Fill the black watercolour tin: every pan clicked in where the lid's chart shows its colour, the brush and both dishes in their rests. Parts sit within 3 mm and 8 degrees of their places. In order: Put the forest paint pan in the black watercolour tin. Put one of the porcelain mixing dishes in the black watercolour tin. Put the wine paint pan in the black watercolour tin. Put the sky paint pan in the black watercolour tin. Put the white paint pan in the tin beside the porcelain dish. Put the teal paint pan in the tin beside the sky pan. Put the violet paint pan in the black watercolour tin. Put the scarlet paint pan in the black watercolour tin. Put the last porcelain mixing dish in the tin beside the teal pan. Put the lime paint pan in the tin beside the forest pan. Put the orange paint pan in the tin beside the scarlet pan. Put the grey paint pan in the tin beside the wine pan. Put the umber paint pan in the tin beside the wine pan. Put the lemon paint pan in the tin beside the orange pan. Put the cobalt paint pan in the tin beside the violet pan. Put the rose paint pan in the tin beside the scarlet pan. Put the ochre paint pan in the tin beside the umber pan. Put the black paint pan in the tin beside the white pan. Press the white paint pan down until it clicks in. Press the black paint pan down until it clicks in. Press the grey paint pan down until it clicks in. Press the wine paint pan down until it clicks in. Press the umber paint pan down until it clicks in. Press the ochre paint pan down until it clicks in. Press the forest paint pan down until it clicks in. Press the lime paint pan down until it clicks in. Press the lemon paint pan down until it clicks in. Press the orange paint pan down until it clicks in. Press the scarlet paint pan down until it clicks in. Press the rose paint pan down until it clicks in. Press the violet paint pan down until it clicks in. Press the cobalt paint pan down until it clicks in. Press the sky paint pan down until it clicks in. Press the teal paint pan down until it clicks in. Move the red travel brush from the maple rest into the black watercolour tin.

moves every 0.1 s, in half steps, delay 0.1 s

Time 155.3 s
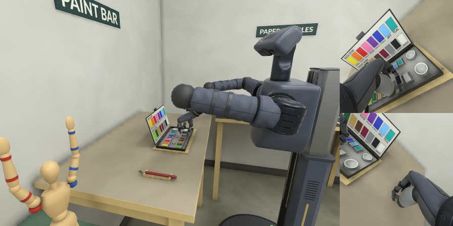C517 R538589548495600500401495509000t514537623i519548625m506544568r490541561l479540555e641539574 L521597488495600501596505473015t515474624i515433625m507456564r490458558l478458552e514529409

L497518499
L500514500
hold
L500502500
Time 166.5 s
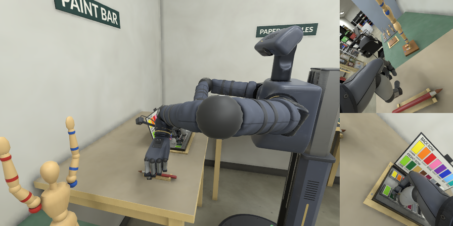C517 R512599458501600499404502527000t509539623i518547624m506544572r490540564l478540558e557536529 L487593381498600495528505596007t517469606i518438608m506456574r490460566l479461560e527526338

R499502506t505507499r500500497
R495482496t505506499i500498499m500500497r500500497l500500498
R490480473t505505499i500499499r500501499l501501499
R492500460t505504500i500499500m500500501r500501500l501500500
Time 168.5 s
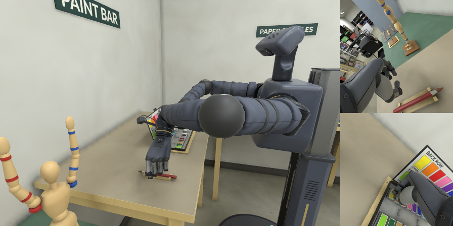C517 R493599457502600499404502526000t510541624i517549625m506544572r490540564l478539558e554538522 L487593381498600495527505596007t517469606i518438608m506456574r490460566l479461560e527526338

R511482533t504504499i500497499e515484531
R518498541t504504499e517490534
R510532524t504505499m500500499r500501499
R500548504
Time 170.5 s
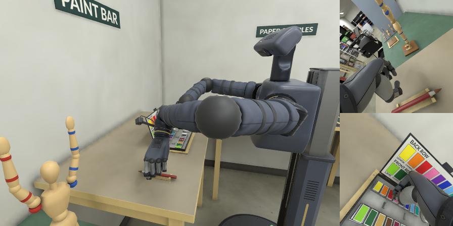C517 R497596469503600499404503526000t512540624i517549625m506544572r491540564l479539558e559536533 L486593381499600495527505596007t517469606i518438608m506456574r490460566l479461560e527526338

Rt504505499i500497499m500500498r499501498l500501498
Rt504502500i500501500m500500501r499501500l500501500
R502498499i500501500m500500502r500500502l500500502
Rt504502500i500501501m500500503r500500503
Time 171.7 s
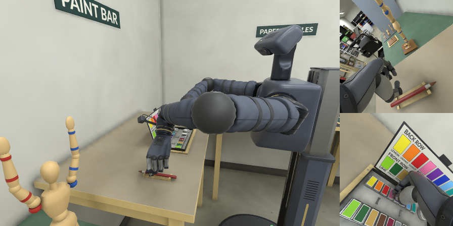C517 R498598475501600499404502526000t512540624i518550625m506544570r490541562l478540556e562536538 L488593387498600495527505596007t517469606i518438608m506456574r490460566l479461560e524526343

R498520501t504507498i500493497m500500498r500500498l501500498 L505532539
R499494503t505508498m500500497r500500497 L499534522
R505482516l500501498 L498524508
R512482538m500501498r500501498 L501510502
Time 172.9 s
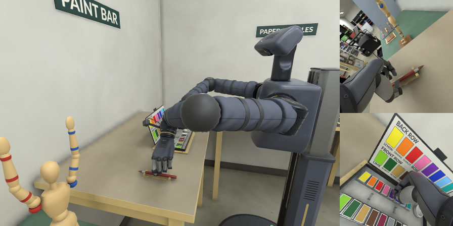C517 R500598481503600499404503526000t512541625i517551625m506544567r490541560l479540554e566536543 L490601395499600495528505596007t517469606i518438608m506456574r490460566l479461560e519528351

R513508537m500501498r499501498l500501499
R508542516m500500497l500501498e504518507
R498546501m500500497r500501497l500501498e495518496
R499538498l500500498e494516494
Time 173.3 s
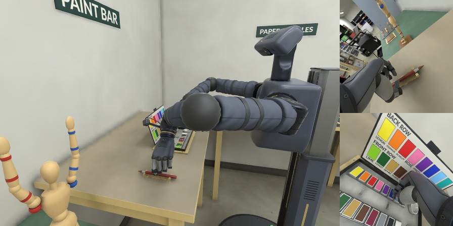C517 R502598487502600499404502526000t512540624i517549625m506544567r490542560l479541554e570536548 L491600395499600495527505596007t517469606i518438608m506456574r490460566l479461560e519527351

R498520501i501494498m500501498e499506498
R499494503e504488502
R504482518
R510482539
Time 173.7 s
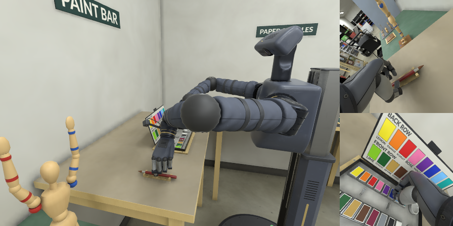C517 R502598487503600499404503526000t511541624i517550625m506545564r490542558l478541552e570535548 L490601395499600495528505596007t517469606i518438608m506456574r490460566l479461560e519528350

R513508537
R506542517l500501500
R498546501
R501538497t504506499i500497499m500500501l501500500
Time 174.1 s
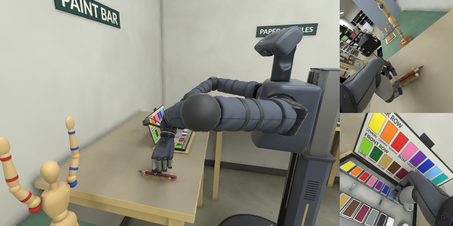C517 R503598494501600499404501526000t511540624i517548625m506545564r490542558l478541552e574536552 L491600395499600495527505596007t517469606i518438608m506456574r490460566l479461560e519528350

R500520500t505506499i501495499m500499502r500500501l501499501
R498492501e499488498
R503482517t505507498i501494498e514480510
R512482538i501493498
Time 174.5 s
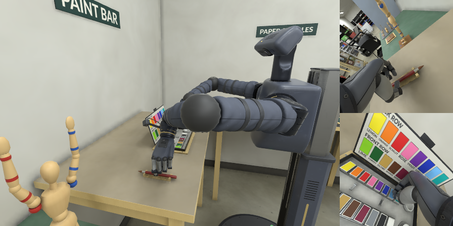C517 R503598494503600499404503527000t512541624i517550625m506544566r490542559l479541553e574536552 L490601395499600495528505596007t517469606i518438608m506456574r490460566l479461560e519528351

R515510535m500501499r499500499l500501499
R507540515
R499546503r500500499
R498538501
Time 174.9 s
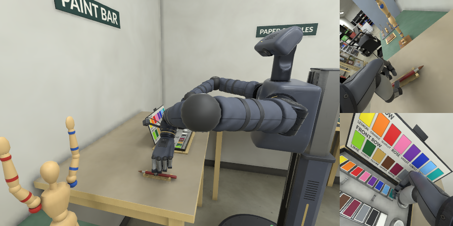C517 R505598499501600499404502526000t511540624i517549625m506545565r490542558l478541553e578536556 L491600395498600495528505596007t517469606i518438608m506456574r490460566l479461560e519528350

R498520501
R499494503
R499482503m500500499
R500482500
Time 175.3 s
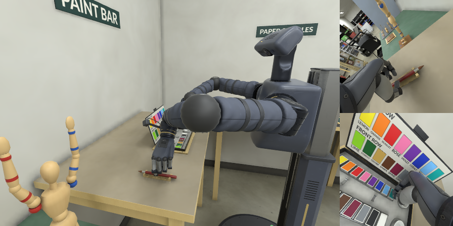C517 R505598499503600499404503526000t511541624i517549625m506545565r490542558l478541552e578536556 L490601395499600495528505596007t517469606i518438608m506456574r490460566l479461560e519528350

hold
hold
hold
hold
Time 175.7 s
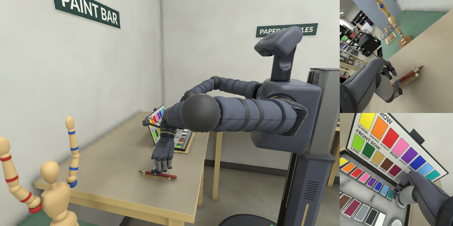C517 R505596499502600499404503526000t512541624i517549625m506545564r490542558l478541552e579535556 L490600395499600495527505596007t517469606i518438608m506456574r490460566l479461560e519528350

hold
Rt504507498i501495498
Rt503504499i500497499m500500502r500500501l500499501
hold
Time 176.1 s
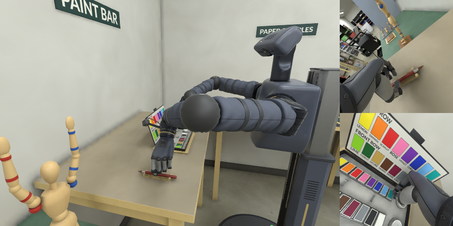C517 R505596499503600499404503526000t512541624i517549625m506545564r490542558l478541552e579535556 L490600395499600495528505596007t517469606i518438608m506456574r490460566l479461560e519528350

Rt503504499m500499503r500499502l501499502
Ri501497499
Rt503504499
hold
Rt503503499 L500502500
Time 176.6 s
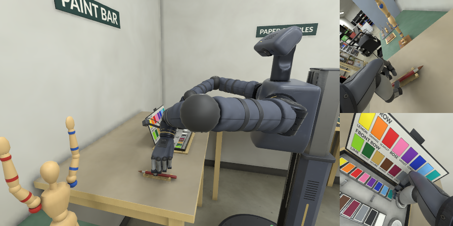C517 R505596500503600499404503526000t512541624i518550625m506544568r490541560l479540554e579535556 L490600395499600495528505596007t517469606i518438608m506456574r490460566l479461560e519528350

L501512502
L503522501500498500500
L503522501
L500520500
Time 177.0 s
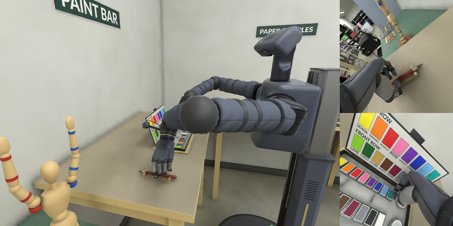C517 R505596500503600499404503526000t512540624i518550625m506544568r490541560l479540554e579535556 L490604395499600495527505596007t517469606i518438608m506456574r490460566l479461560e518529351

L500512500
Ri501498499
R499500498 Lt500500501
hold
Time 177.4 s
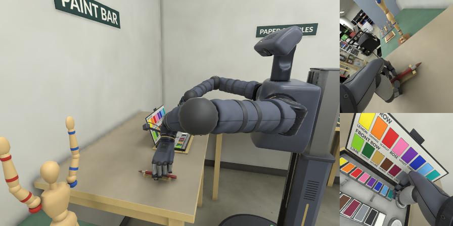C517 R505596500502600499404503526000t512540624i518550625m506544568r490541560l479540554e579535556 L490605396499600495527505596006t517468606i518438608m506456574r490460566l479461560e518530351

Rt502502499r500500501 Lt500497501i500504500
R500498500t502497500i499503501m500500502r500500502l500500502 Lt500496501i500505500
R501494502t502486501i498515502m500500505r500499503l500499504 L500502500i500505500
R505486508500494500500t502481501i498522501m500500506r500498504l500499504e511486507 Lt500497500i500505500
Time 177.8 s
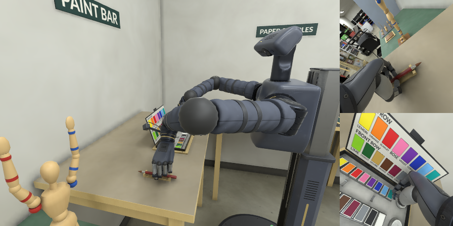C517 R505596499503600499404503526000t513539624i518553626m506544569r490541561l479540556e579535556 L490605396499600495527505596002t517465606i518441608m506456574r490460566l479461560e518530351

R512476516501484502500t500484500i498518499 Lt500502500i500501500
R527466535499466503500r500500502l500500502 Lt501499498i501503498m500500498r500500498l500500498
R541460555499450503500 Lt501496497i501504497m500500497r500500497
R549456568499442506500t500499500i499500500r500501501 Lm500500497r500500497l501500497
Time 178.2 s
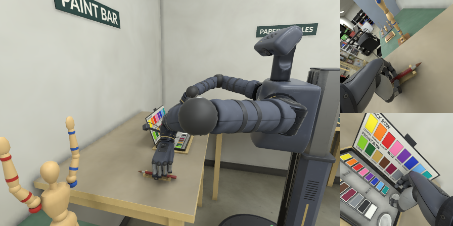C517 R509590505501600500400501508022t514521624i516573625m506544574r490540565l479539559e586532561 L490605396499600495527505596001t517466605i519443607m507456573r490460565l479461559e518530351

R553454571499436506500t501500500 Lt501495498i501505498m500500497r500500497
R552454569499436506500 Lm500500497r500500497l501499497
R548456567499440506500t501501500i500499500 Lm500500497r500500497
R537466552498452504500 L500494500t500495499i500505498m500500497r500500497l500500498
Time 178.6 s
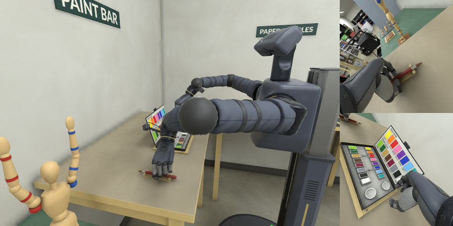C517 R520580521497600499408497462022t515521624i515573626m506544574r490540566l479539560e610533571 L490605396499600495527505596000t518465605i519444607m507456569r490460561l479460555e518530352

R523478533497468502500 L500484500m500500497r500499497l500500498
R512490516500482500500e513496502 L500464507500504500500
L504448518500512500500t501494497i501506497m500500497r500499498l500499498
R501500502 L511452545500526500500
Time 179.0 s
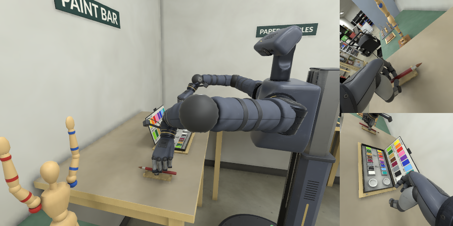C517 R525575527496600497418495443022t515521624i515572626m506544574r490540566l479539560e619534573 L490600397499600495529505596000t517464606i519444608m507456566r490459558l479460553e518528351

R501500502 L515466570500540500500e490474537
L521482591500552500500t501494498m500499499r500499499l500499499e485478552
L524494603500560500500e483484560
L523502606500562500500e483488564
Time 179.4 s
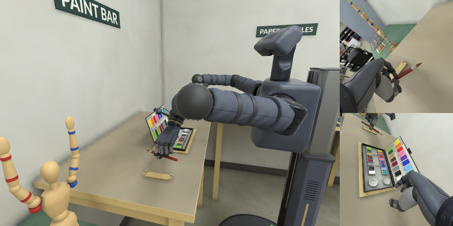C517 R525575527496600497418495443022t515521624i515572626m506544574r490540566l479539560e619534573 L494593414497600496559505581000t518464606i519444608m507455563r490459557l478459552e517523359

L523502606500562500500r499499499e487486562
L525500605502562499500e491490562
L526498606503562501500e494494558
L524500607503562501500e495498557
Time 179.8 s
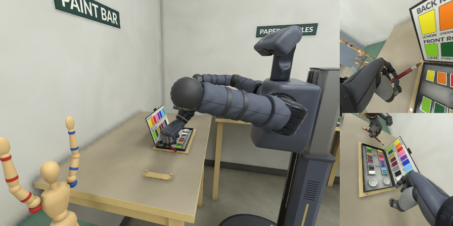C517 R525575527496600497418495443022t515521624i515572626m506544574r490540566l479539560e619534573 L499593437496600497590505544000t518464606i519444608m507455563r490458556l478458551e513520373

L523502606502562499500e498498553
L524504603502562499500e499500548
L523508601503560501500e499508548
L519516584503550501500e498514539
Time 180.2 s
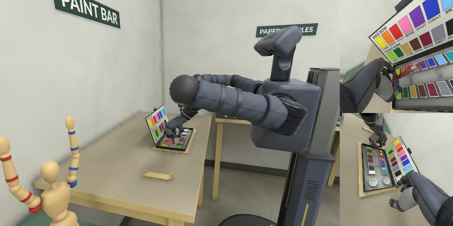C517 R525575527496600497418495443022t515521624i515572626m506544574r490540566l479539560e619534573 L505594461495600499600505498000t518464606i519444608m507455563r490458556l478458551e513520386

L513524563502536499500e497516530
L506526536502522499500
L502522515503510501500
L499514503
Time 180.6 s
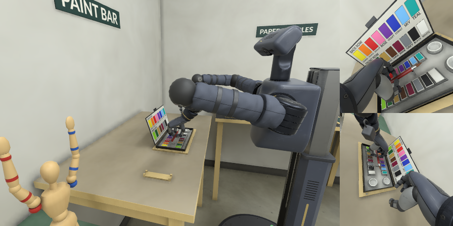C517 R525575527496600497418495443022t515521624i515572626m506544574r490540566l479539560e619534573 L508599473495600501596505474000t518464606i519444608m507455563r490458556l478458551e512523393

hold
L499500498500500500500
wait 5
R501500497
hold
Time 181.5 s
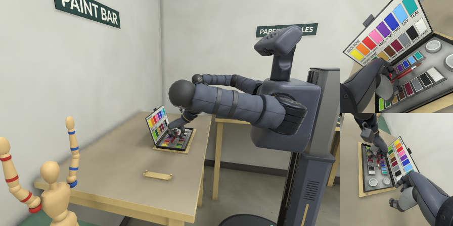C517 R525575527496600497418495443022t515521624i515572626m506544574r490540566l479539560e619534573 L507600473495600501596505473000t518464606i519444608m507455563r490458556l478458551e512524393

hold
hold
L498508501500498500500
L498516501500496500500
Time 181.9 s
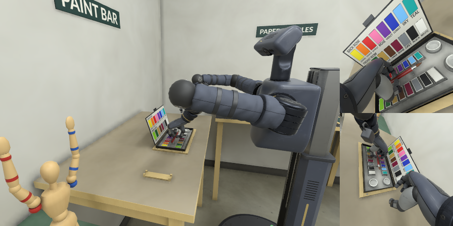C517 R525575527496600497418495443022t515521624i515572626m506544574r490540566l479539560e619534573 L507601473495600502596505473000t518464606i519444608m507455563r490458556l478458551e512524393

L500518500
L500516500
hold
hold
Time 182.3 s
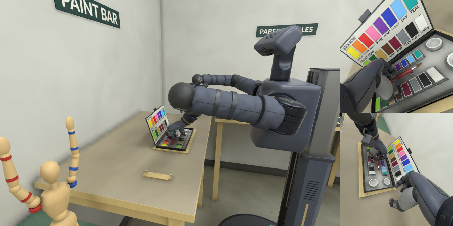C517 R525575527496600497418495443022t515521624i515572626m506544574r490540566l479539560e619534573 L507604474495600501597505475000t518464606i519444608m507455563r490458556l478458551e511526395

hold
Lt501496499i501505498
L500500500t500499499i500502499
Lt500501500i500499500
Lt500502500i500498500
Lt500503500i499497500
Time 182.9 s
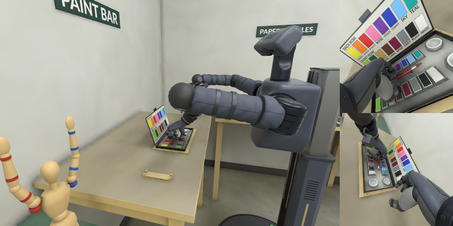C517 R525575527496600497418495443022t515521624i515572626m506544574r490540566l479539560e619534573 L507604474495600501597505475001t517465606i518443608m507455563r490458556l478458551e511526394

Lt500505502i499496500
Lt499512502i498487499m500501505r500500503l501502502
L502498499t499514503i498486500m500502507r500501504l500501503
L502482496500502500500t500515502i499490500m500502507r500502507l501502506
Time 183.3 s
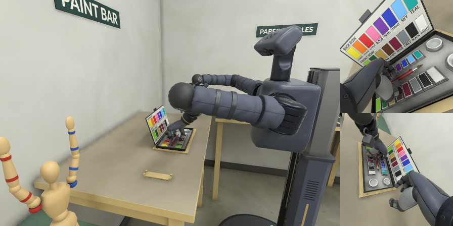C517 R525575527496600497418495443022t515521624i515572626m506544574r490540566l479539560e619534573 L507603474495600501597505475007t517468605i518438607m507456564r490458557l478459552e511526394

L501464490500504500500t500511500i500499500m500500506r500500504
L493446474500514500500t500500499r500500504l500500503e506460449
L489436452500528500500t500494499l500500502
L484440425500544500500m500500501r500500502
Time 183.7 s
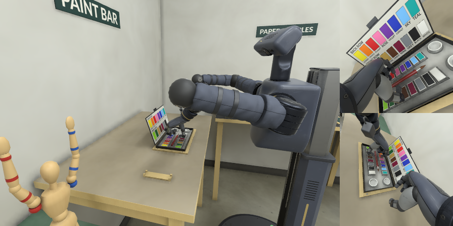C517 R525576527496600497418495443022t515521624i515572626m506544574r490540566l479539560e619534573 L507596471495600501595505470024t517482607i517429607m507457573r490459563l479461557e512521389

L480450407500556500500
L479456398500560500500r500501501l501500501e549494336
L480458399500560500500t500499500r500501501e564492349
L482462410500554500500e566504374
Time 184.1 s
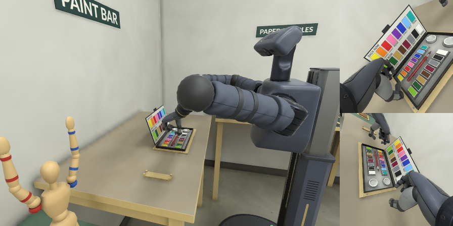C517 R525575527496600497418495443022t515521624i515572626m506544574r490540566l479539560e619534573 L503584452496600503576505436018t517476606i517430607m507457574r490459565l478461559e519517356

L483466419500548500500e559516402
L486472436500540500500
L489480455500530500500
L494490475499518498500
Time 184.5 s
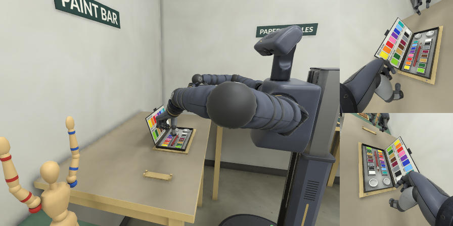C517 R525575527496600497418495443022t515521624i515572626m506544574r490540566l479539560e619534573 L499577434497600505549506413017t517476606i517430607m507457574r490460566l479461559e532520333

L496496490
hold
L500500500498500501500
hold
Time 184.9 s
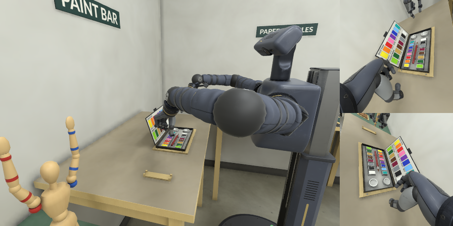C517 R525575527496600497418495443022t515521624i515572626m506544574r490540566l479539560e619534573 L498575431498600505542505409017t517476606i517430607m507457574r490460566l479461559e534522331

hold
hold
hold
hold
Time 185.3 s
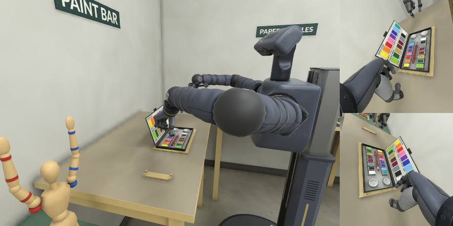C517 R525575527496600497418495443022t515521624i515572626m506544574r490540566l479539560e619534573 L498575431498600504542505409017t517476606i517430607m507457574r490460566l479461559e534522331

hold
hold
hold
hold
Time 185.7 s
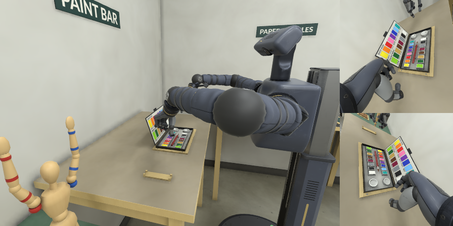C517 R525575527496600497418495443022t515521624i515572626m506544574r490540566l479539560e619534573 L498575431498600504542505409017t517476606i517430607m507457574r490460566l479461559e534522331

done
